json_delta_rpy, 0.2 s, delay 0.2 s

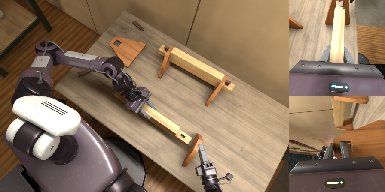R 417 -281 961, 54 84 -1, 0 -1 -100, 21. L 372 -18 968, 11 -68 -72, -99 -17 0, 36. Base. Camera 152 -200 2017, 23 23 -94, 71 -70 0

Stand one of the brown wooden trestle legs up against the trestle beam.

{"right": {"position": {"x": 0.2, "y": 0.6, "z": 0.2}, "rotation": {"roll": 0.0, "pitch": 0.0, "yaw": -0.2}, "grip": 0.00}, "left": {"grip": 0.00}}
